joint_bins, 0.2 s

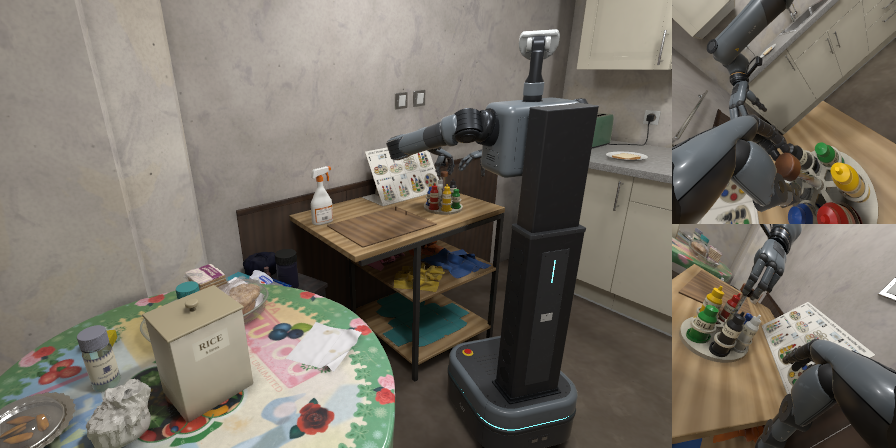R joints 55 26 -22 38 92 -72 -78, 707 -161 135, 7 28 -96, 26 92 29, 96, tips 17 -13 122, 29 106 123, 6 107 125, -18 107 121. L joints 51 50 -55 100 84 -57 -25, 580 63 185, 0 1 -100, -26 97 1, 44, tips 17 -17 123, 26 -77 125, 6 -77 125, -13 -40 65. Torso joints 745. Base. Camera -1325 986 762, 91 -18 -37, -21 -98 -5

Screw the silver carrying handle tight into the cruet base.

128 128 128 127 128 128 128 254 128 128 128 128 128 128 128 128 128 128 128 128 100 120 139 152 38 120 240 118 128 128 128 128 128 128 128 128 128 128 128 128 128 128 128 128
